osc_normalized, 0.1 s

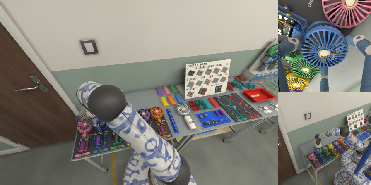R 458 329 78, 2 0 -100, 100 0 2, 90, tips 0 -54 146, 45 26 146, -46 26 147. Base. Camera 41 135 730, 67 -14 -73, -20 -98 0

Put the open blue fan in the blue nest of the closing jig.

[-0.015, -0.011, -0.026, 0.000, 0.000, 0.000, -0.05, 0.000, 0.000, 0.000, 0.000, 0.000, 0.000, 0.000, 0.000, 0.000, 0.000, 0.000, 0.000]
